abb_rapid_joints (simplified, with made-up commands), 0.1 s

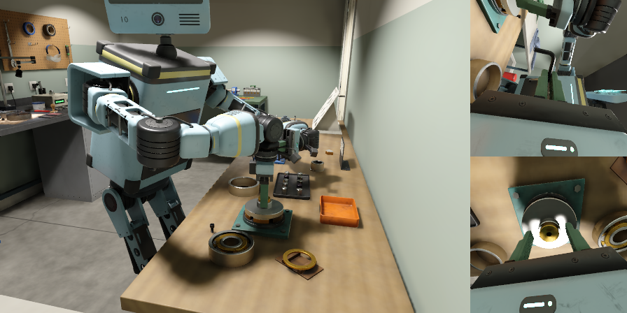R joints 96 23 -86 93 -101 90 46, 488 -78 81, 0 0 -100, 40 -92 0, 64. L joints 59 43 -49 91 -34 77 3, 418 118 174, -36 -93 0, 1 0 100, 6. Torso joints 469. Base. Camera 850 -875 478, -48 83 -30, 86 50 0
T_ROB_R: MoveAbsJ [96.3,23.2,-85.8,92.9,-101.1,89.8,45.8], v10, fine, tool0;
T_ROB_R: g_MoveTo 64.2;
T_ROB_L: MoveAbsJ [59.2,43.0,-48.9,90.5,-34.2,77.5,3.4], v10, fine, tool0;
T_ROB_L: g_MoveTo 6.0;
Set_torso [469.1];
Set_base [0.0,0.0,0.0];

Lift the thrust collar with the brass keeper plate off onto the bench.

T_ROB_R: MoveAbsJ [95.4,23.2,-86.3,92.6,-102.1,88.9,45.7], v80, fine, tool0;
T_ROB_L: g_MoveTo 0.0;
Set_base [0.0,-0.1,0.0];
